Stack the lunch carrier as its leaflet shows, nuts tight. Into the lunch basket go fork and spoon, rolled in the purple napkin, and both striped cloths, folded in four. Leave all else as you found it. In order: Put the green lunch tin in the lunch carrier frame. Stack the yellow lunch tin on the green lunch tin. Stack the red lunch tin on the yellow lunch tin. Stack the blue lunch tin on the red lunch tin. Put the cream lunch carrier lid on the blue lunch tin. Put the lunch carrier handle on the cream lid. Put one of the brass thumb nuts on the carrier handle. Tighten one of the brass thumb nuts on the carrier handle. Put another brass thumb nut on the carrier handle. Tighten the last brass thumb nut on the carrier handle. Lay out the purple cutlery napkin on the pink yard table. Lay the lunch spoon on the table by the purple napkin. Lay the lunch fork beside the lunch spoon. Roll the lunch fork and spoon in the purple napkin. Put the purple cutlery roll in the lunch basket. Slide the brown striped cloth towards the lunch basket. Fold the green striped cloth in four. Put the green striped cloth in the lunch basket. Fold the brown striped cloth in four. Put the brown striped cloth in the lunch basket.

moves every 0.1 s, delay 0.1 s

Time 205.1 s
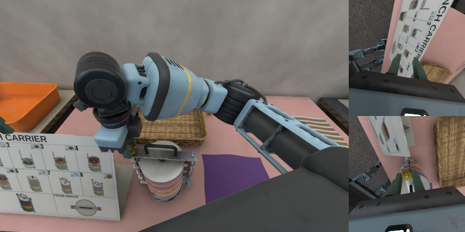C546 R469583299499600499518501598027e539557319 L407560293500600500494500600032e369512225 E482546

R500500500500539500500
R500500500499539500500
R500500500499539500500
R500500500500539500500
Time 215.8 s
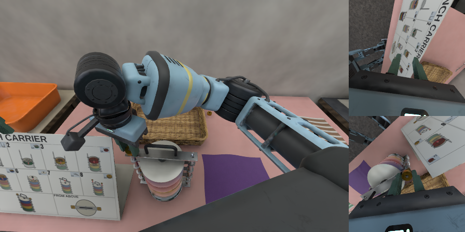C546 R469583299499600499408500540027e540554320 L407560293500600500494500600032e369512225 E482546

R501500500500500500497
hold
hold
R500500500500500500497
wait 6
R500500500500502500500
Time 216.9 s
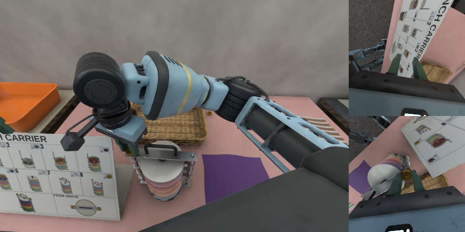C546 R469583299500600499409500540027e539554320 L407560293500600500494500600032e369512225 E482546

R500500500500506500500
R500500500500509500500
R500500500500510500500
R500500500500510500497
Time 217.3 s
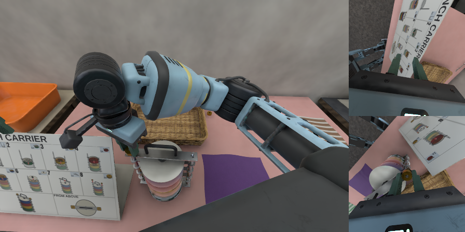C546 R469583299499600499413500549026e539555320 L407560293500600500494500600032e369512225 E482546

R500500500500511500497
R500500500500511500497
R500500500500510500500
R500500500500511500500
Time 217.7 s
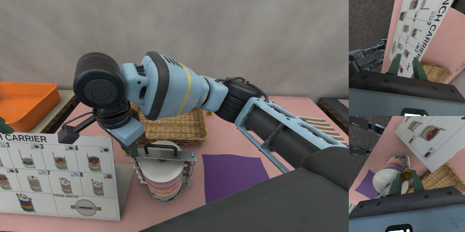C546 R469583299499600499422500562026e539555319 L407560293500600500494500600032e369512225 E482546

R500500500500511500500
R500500500500508500500
R501500500500505500500
R501500500500504500500
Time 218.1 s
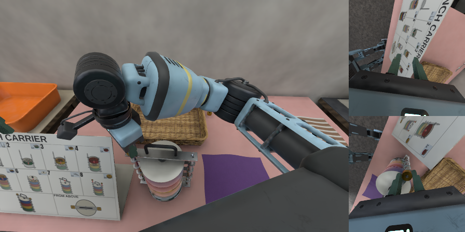C546 R469583299499600500430500572027e539555319 L407560293500600500494500600032e369512225 E482546

R500500500500500500500
hold
hold
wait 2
R500500500500500500516
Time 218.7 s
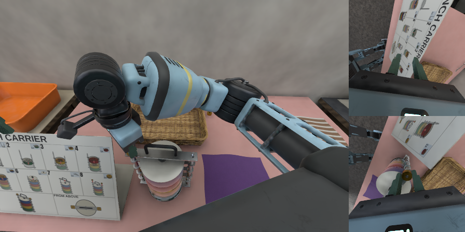C546 R469583299499600500431500572027e539555319 L407560293500600500494500600032e369512225 E482546

hold
hold
hold
hold
R500500500500494500500
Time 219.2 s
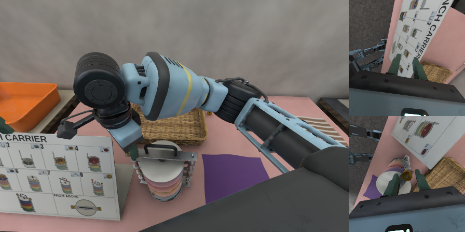C546 R469583299499600500431500572043e539555319 L407560293500600500494500600032e369512225 E482546

R500500500500475500500
R500500500500463500500
R501500500500476500500
hold
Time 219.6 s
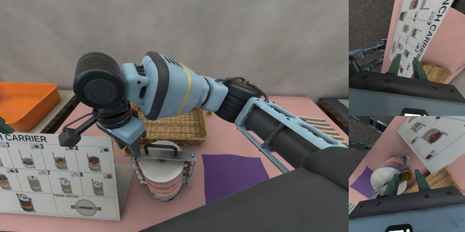C546 R469583299499600499412500547043e539555319 L407560293500600500494500600032e369512225 E482546

R500500500500499500500
hold
hold
R500500500500500500493
hold
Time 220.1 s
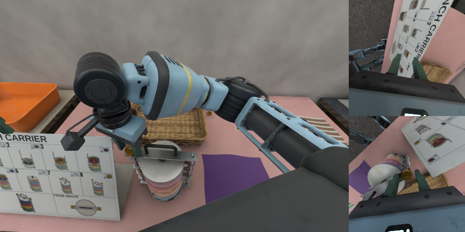C546 R469583299499600499409500541043e539555320 L407560293500600500494500600032e369512225 E482546

R500500500500500500493
R500500500500501500493
R500500500500501500493
R500500500500500500493
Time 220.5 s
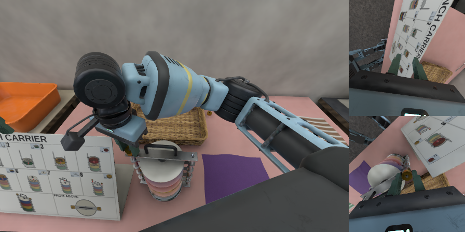C546 R469583299499600499409500541029e539555320 L407560293500600500494500600032e369512225 E482546

hold
hold
R500500500500500500493
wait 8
R500500500500501500500
R500500500500505500500
R500500500500509500500
